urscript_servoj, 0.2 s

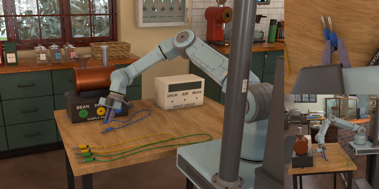R joints -1 67 49 82 -39 53 -87, 560 345 846, -21 38 -90, 89 45 -1, 12. Torso joints 528. Camera -625 671 1344, 88 -36 -30, -38 -93 0
servoj([-0.0106, 1.1631, 0.8470, 1.4282, -0.6824, 0.9302, -1.5245])
rq_move(211)
set_torso([0.528])

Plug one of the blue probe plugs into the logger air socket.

servoj([0.0561, 1.0364, 0.8041, 1.5776, -0.6451, 0.8538, -1.3258])
rq_move(255)
